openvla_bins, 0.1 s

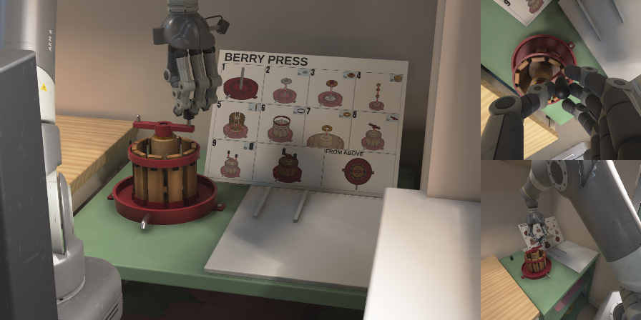R -103 -115 1576, 3 95 31, 56 24 -79, 18, tips 0 -20 176, 30 13 177, 0 21 179, -30 13 177. Base. Camera 683, 1 -93 -36

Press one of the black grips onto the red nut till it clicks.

128 130 129 128 128 128 5 128 127 128 128 129 128 128 129 128 128 129 128 128 128 128
